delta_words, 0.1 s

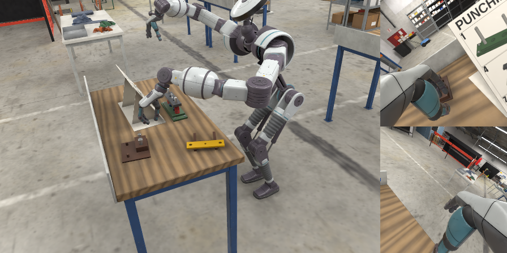R -301 561 2178, 0 100 -1, -64 1 77, 119, tips 21 -14 152, 30 130 154, 6 130 155. L -267 777 1383, 2 100 0, 93 -2 36, 25, tips 21 -35 153, 34 -80 155, 9 -81 155. Base. Camera 894, -4 52 85, 100 8 0

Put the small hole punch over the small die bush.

R right 0 tipaway 0t500500500i500500500m500500500 L left 36 down 8 near 37 tipleft 1 close 1t500500500i499501499m500500500
